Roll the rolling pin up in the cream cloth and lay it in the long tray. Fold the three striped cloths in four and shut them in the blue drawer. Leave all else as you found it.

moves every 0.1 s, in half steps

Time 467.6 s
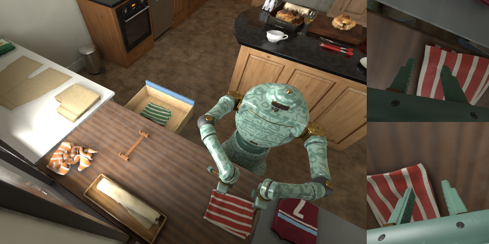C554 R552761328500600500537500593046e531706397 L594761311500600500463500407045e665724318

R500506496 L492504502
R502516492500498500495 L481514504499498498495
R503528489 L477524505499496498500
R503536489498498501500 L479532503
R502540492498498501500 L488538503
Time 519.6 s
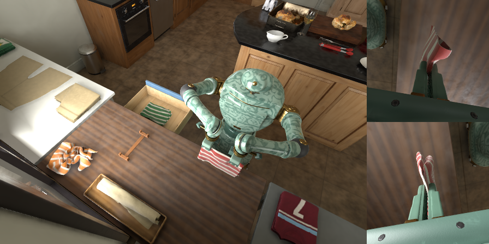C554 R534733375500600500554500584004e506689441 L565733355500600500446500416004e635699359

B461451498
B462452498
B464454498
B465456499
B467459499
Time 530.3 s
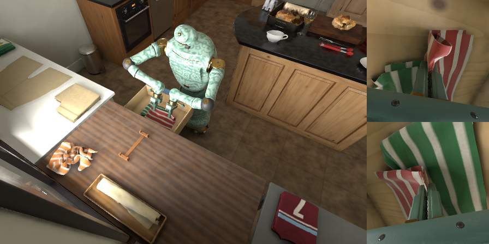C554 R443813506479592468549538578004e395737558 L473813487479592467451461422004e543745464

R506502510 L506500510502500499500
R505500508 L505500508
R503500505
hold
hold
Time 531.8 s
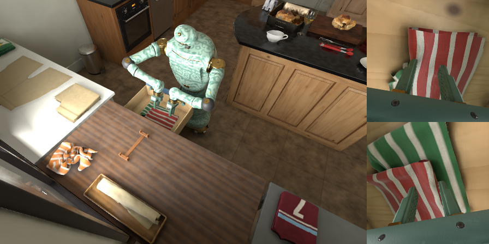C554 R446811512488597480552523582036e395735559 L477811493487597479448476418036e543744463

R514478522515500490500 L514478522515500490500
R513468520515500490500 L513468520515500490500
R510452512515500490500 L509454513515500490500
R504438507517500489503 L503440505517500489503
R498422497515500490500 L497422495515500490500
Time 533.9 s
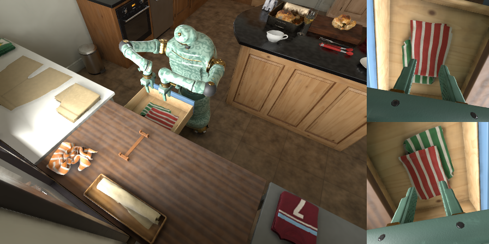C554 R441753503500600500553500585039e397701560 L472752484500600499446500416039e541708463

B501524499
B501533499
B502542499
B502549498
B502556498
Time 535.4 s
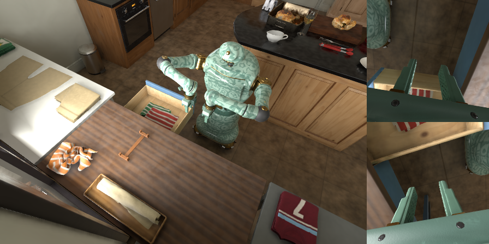C554 R513753456500600500555500583039e470701514 L544752436500600500445500417039e612708414

B502541499
B501533499
B501524499
B500515499
hold
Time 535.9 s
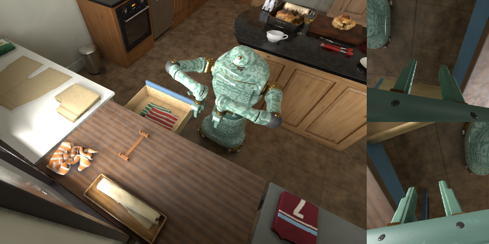C554 R526752447500600500555500583039e483701505 L556752427500600500444500417039e625708405

B501500500
hold
L500500500 B503500500
B504501500
B505501500
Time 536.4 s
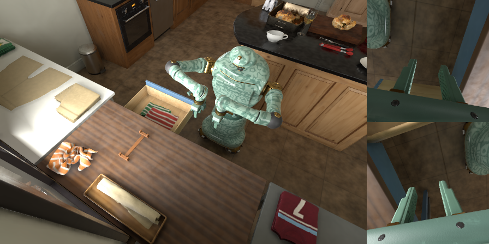C554 R525752446500600500555500583039e483701504 L556752427500600499444500417039e624708404

B505500500
B506500500
B507500500
B508500500
B509500500
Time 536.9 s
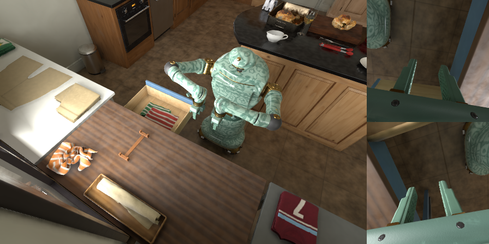C554 R523753443500600500555500583039e481701502 L554752423500600500444500417039e622708401

B510501500
B511501500
B512501500
B513500500
B513500500
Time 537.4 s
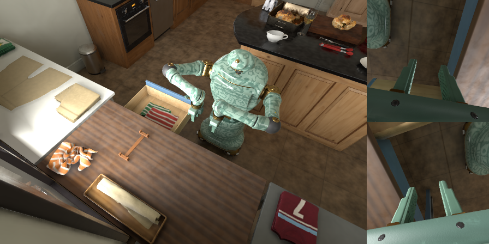C554 R520753438500600500555500583039e478701496 L551752418500600500444500417039e619708395

B514501500
B515501500
B515501500
B516501500
B517501500
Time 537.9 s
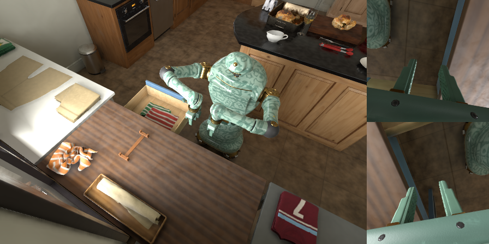C554 R517753431500600500555500583039e474701489 L547752411500600500444500417039e616708389

B517500500
B517500500
B518501500
B519501499
B519501500
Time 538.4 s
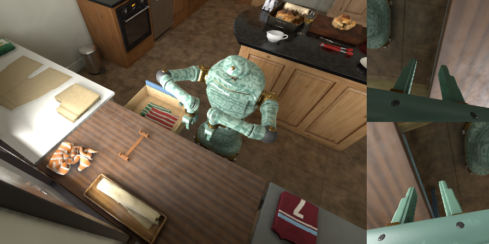C554 R512753424500600500555500583039e469701481 L543752404500600500444500417039e611708380

B519501500
B519501500
B520501500
B521501500
B521501500
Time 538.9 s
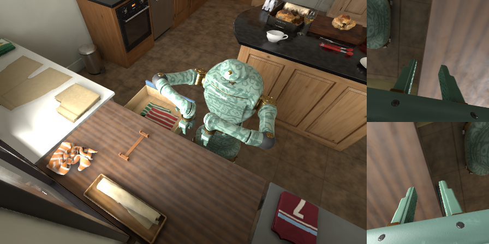C554 R506753414500600500555500583039e464701472 L537752394500600500444500417039e605708371

B521501500
B520501500
B520501499
B520501499
B520501500
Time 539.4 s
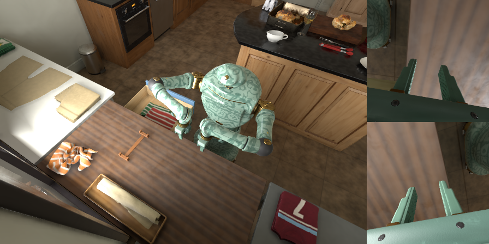C554 R501753404500600500556500583039e458701463 L531752384500600500444500417039e600708362

B520501500
B520501500
B520501500
B520501500
B520501500
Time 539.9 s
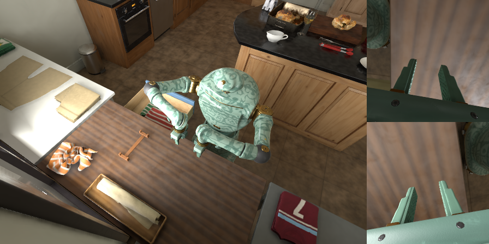C554 R495753395500600500556500583039e453701453 L526752375500600500444500417039e594708352

B519501500
B518501500
B518500500
B518500500
B517501500
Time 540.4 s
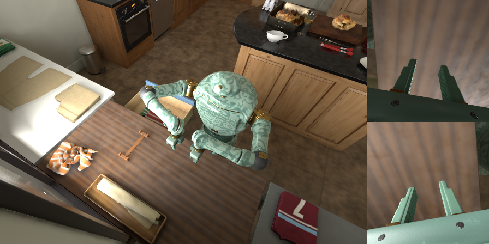C554 R490753387500600500556500583039e448701445 L521752367500600500444500417039e589708344

B517501500
B516501500
B515501500
B514501499
B514500500
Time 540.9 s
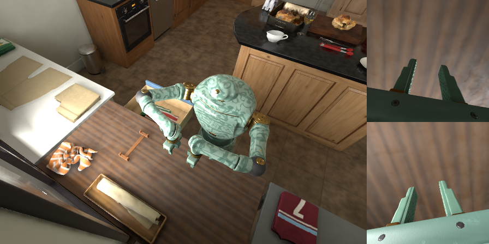C554 R486753379500600500556500583039e444701438 L516752359500600500444500417039e585708337

B514500500
B513501500
B511501500
B510501500
B510500500
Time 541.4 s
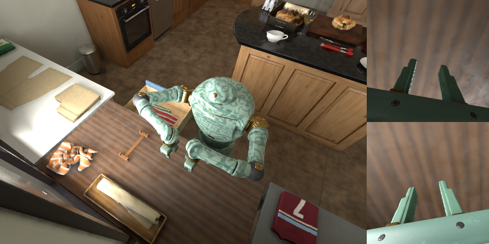C554 R483752374500600500556500583039e440701432 L513752354500600500444500417039e582708331

B509500500
B508500500
B507501500
B506501500
B506500500
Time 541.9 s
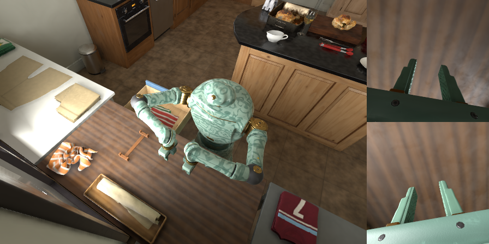C554 R481753370500600500556500583039e438701428 L511752350500600500444500417039e580708327

B505500500
B504500500
hold
B501500500
hold
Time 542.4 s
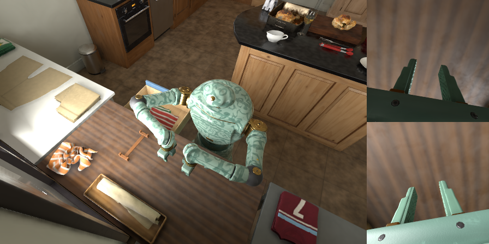C554 R480753368500600500556500583039e437701427 L510752349500600500444500417039e579708326

hold
hold
E491497
E467487
E433475
E400462
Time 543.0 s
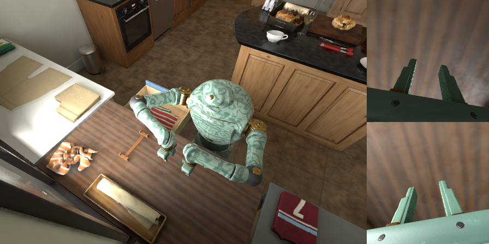C554 R480753368500600500556500583039e437701427 L510752349500600500444500417039e579708326

E377453
E370450
E378454
E403463
E439477
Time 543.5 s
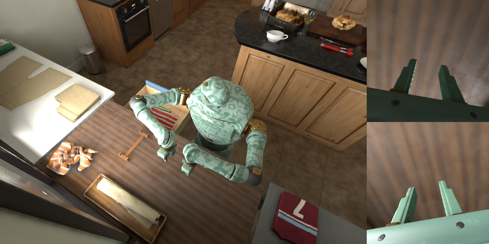C554 R480753368500600500556500583039e437701427 L510752349500600500444500417039e579708326

hold
hold
hold
hold
hold
hold
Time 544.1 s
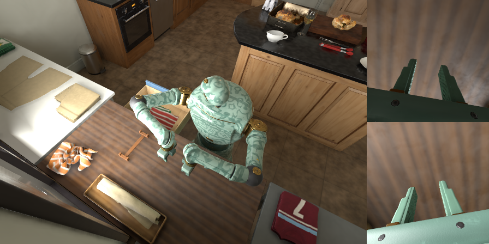C554 R480753368500600500556500583039e437701427 L510752349500600500444500417039e579708326

R477496509500500502500
R452492516498500504500
R427488523498500504500
R412488527498498504500
R406488529497498506500
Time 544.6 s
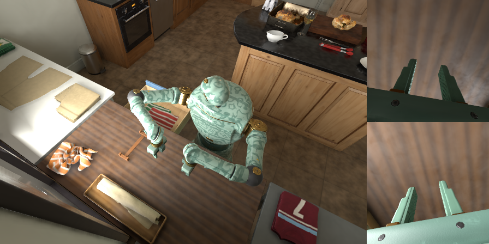C554 R463751373498600498555503583039e433701437 L510752349500600500444500417039e579708326

R404490530497500508500
R404492528497500508500
R404494526497500506500
R404494524497500506500
R404496522497500508500
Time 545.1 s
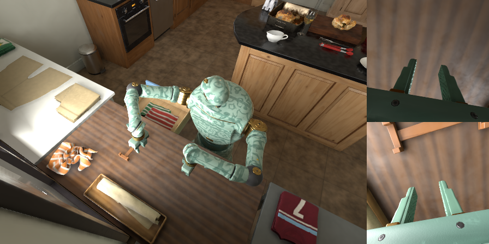C554 R437749380493600495555508583039e428702453 L510752349500600500444500417039e579708326

R404496522497498508500
R404496522497498508500
R403498520495500507500
R401500520495500509500
R401502518495500509500
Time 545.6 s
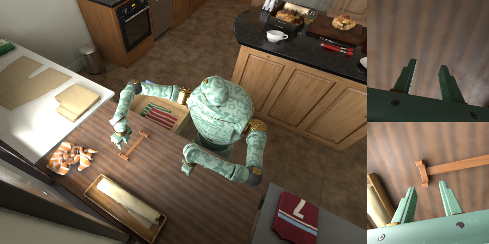C554 R411749385486599491553515584039e427704461 L510752349500600500444500417039e579708326

R401502516495500511500
R401506516495502511500e497506508
R402508514493502511500e497506506
R402508512493500511500
R400512510495500511500
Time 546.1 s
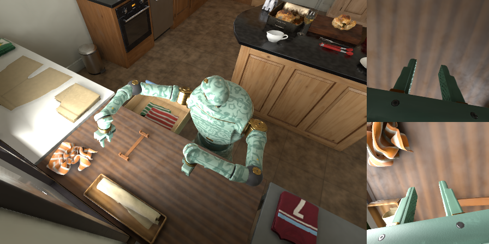C554 R384751389478596486552524582039e426707463 L510753349500600500444500417039e579708326

R402512508495500511500
R408512509495500511500
R427510507495500509500
R454506500495500505500
R476502499
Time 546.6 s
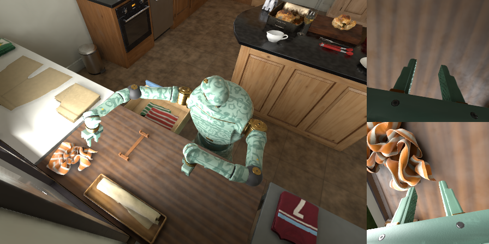C554 R365754391472594482550530581039e426710457 L510752349500600499444500417039e579708326

R494500499
hold
hold
hold
hold
R502500500503494506500
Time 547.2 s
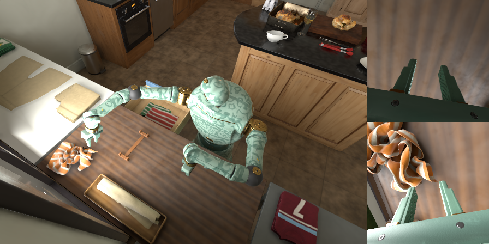C554 R364754391471594482550531581039e426710456 L510752349500600500444500417039e579708326

R504504500507488511500
R506508501510482515500
R506510503512478520500
R504510502513476522500
R506510503514476520500
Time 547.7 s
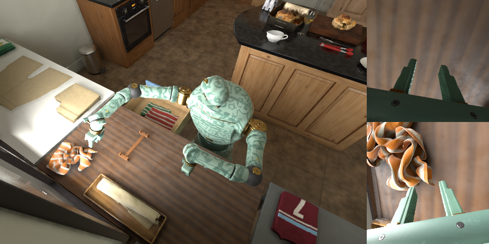C554 R365756391462591484533529590039e425711461 L510752349500600500444500417039e579708326

R506510501512476520500
R506510501512476520500
R504510500514476520500
R506510501514476520500
R506510501514476520500
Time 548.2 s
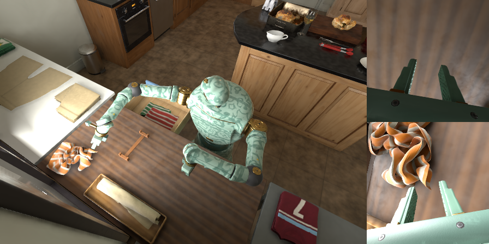C554 R366760391449585485507522597039e425712465 L510752349500600500444500417039e579708326

R506510501513474522500
R506508499511476522500
R506508501512476520500
R506510501514476520500
R506508499512478520500
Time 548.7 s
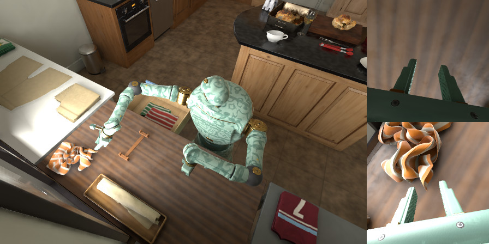C554 R368763391437576481481509598039e425714470 L510752349500600500444500417039e579708326

R504506499510482515500e501496508
R504504500507488509500
R502500500503494504500
hold
hold
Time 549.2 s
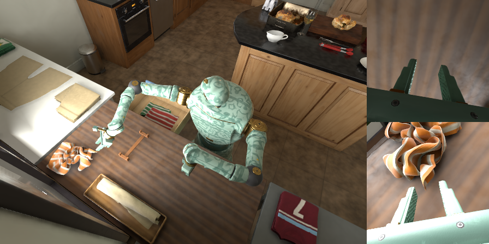C554 R369764390433571478469500595039e425714471 L510752349500600500444500417039e579708326

R496504498
R493512495
R487518494
R485522494
R483524492
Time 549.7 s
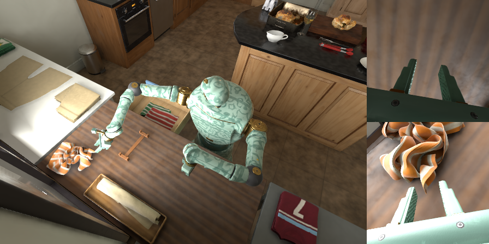C554 R366769389433571478469500595039e425715469 L510752349500600500444500417039e579708326

R483524492
R483524492
R485522492
R489516495
R492510497
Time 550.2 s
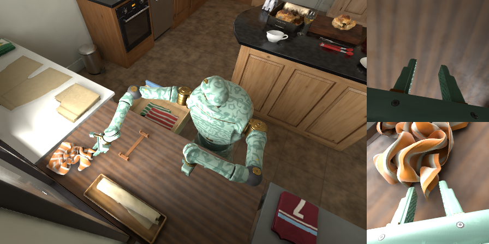C554 R362774387433571478469500595039e424718464 L510752349500600500444500417039e579708326

R498504500
hold
hold
R500498500498500500489
hold
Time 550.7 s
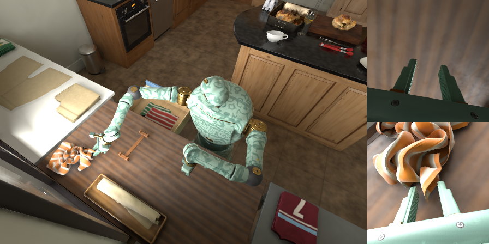C554 R361775386433571478469500595033e424718464 L510752349500600500444500417039e579708326

R502498502500500500500
R502498502
hold
R500498500500500500490
hold
hold
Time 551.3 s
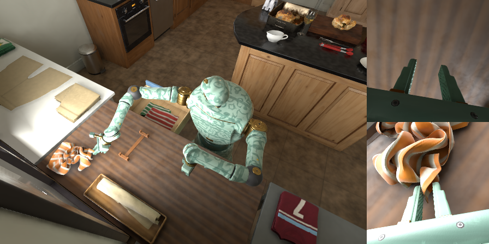C554 R361775386433571478469500595018e424718464 L510752349500600500444500417039e579708326

R502498502500500500491
hold
hold
hold
R500498500500500500495
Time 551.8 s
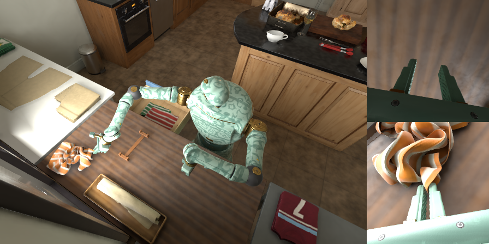C554 R361775387433571478469500595002e424718464 L510752349500600500444500417039e579708326

hold
hold
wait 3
R500482504
R497462508
R497442512
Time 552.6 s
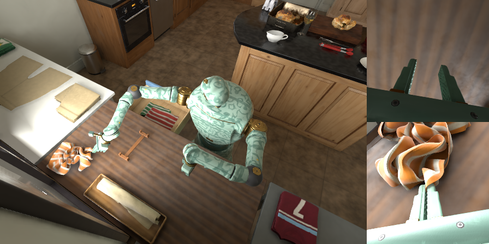C554 R361771387433571478469500595002e425717465 L510752349500600500444500417039e579708326

R496432514
R496426516500498500500
R498426516
R498426514502500498500e505472509
R500426514502500496500e504466502
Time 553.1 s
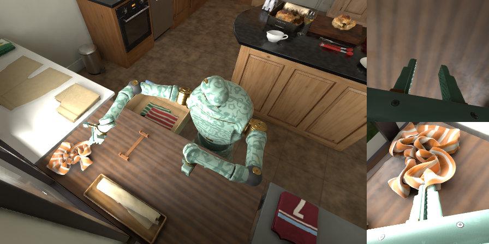C554 R360753391433571478468500595002e426711469 L510752349500600500444500417039e579708326

R502426514503500494500
R502428516501500494500
R502428514500500496500
R504428515500500496500
R504426517502502496500
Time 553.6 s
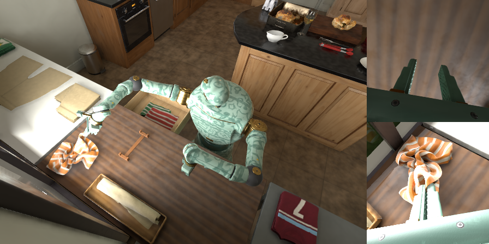C554 R360733394437574478468500595002e427704470 L510753349500600500444500417039e579708326

R506428517503502494500
R506428517
R506428517500500496500
R508428517500500496500
R510430515502500496500
